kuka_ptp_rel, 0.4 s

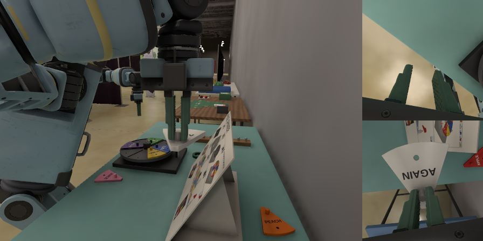R joints 94 110 -49 115 -75 109 -50, 259 -552 324, -1 -2 -100, 86 -50 0, 11. L joints 110 71 -90 132 89 -89 -130, 364 300 163, -1 -1 -100, -20 -98 1, 32. Torso joints 446. Base. Camera 135 -846 433, 39 88 -27, 92 -40 0

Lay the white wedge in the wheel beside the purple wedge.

R: PTP_REL {A1 -8.18, A2 -8.80, A3 8.91, A4 14.52, A5 3.22, A6 -3.10, A7 -1.88}
R: GRIP(0.5)
L: PTP_REL {A1 -0.23, A2 -0.08, A3 -0.16, A4 -0.14, A5 -0.17, A6 0.16, A7 -0.06}
SET_torso({t1 1.0})
